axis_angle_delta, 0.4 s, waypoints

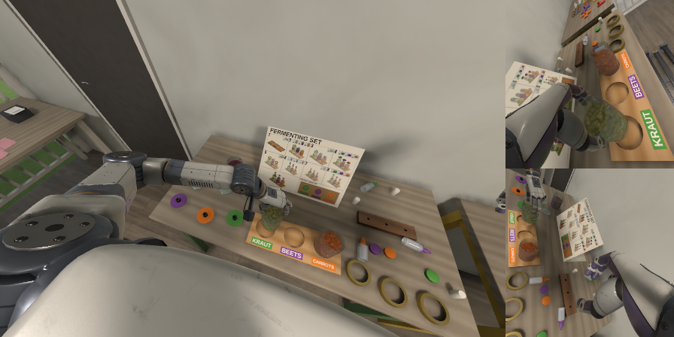R 441 -459 427, 0 0 -100, 64 77 0, 44, tips 15 17 124, 24 76 125, 6 77 125, -10 40 66, -21 39 60. L 394 46 163, 1 0 -100, -34 94 0, 72, tips 15 -4 125, 24 -92 126, 6 -91 125, -10 -42 56, -22 -42 51. Base. Head 20 52. Camera 121 26 768, 57 21 -79, 35 -94 0

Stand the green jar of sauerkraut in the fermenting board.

right position: 0.0 -0.1 0.0; rotation: -0.98 0.21 0.01 0.1; gripper: 4.5; thumb: 0.0 0.0 0.0; index: 0.0 0.0 0.0; middle: 0.0 0.0 0.0; ring: 0.0 0.0 0.0; little: 0.0 0.0 0.0
left position: -2.1 1.0 -0.5; rotation: -0.06 0.13 -0.99 2.3; gripper: 5.7; thumb: 0.3 -4.1 -0.7; index: -0.1 2.1 -0.1; middle: 0.0 1.9 -0.3; ring: 0.0 -0.1 -0.1; little: 0.0 0.0 0.0
base: 0.0 0.0 0.0
